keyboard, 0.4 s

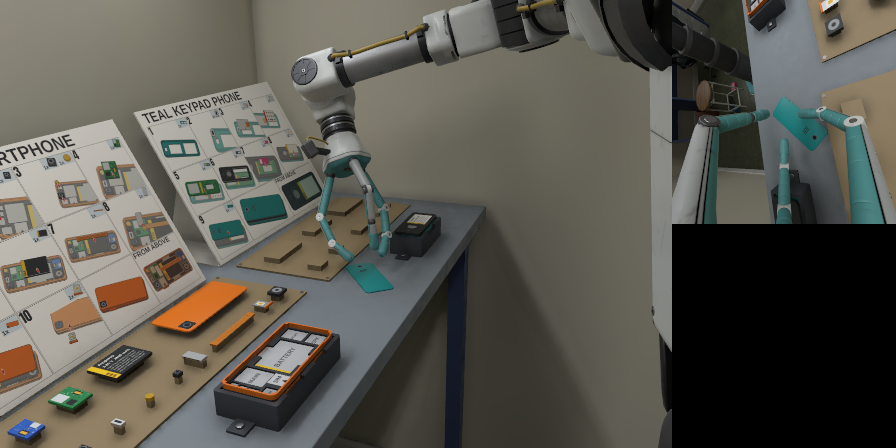R 38 382 947, 19 79 -59, -24 62 75, 51, tips 0 -32 200, 28 16 199, -27 16 200. Base. Camera 431, -1 33 94, 100 4 0

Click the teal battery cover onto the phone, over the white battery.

> f1 x1
